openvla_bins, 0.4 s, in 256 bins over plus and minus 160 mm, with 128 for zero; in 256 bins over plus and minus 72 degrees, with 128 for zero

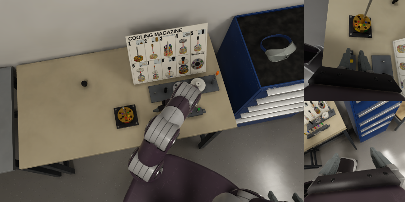R 532 387 1080, -3 -40 92, 99 10 7, 94. L 25 68 1359, -62 27 74, -4 -95 31, 26. Base. Camera 1396, 0 -33 -94

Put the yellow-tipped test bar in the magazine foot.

128 128 128 128 128 128 255 141 129 129 126 127 115 71 128 128 128
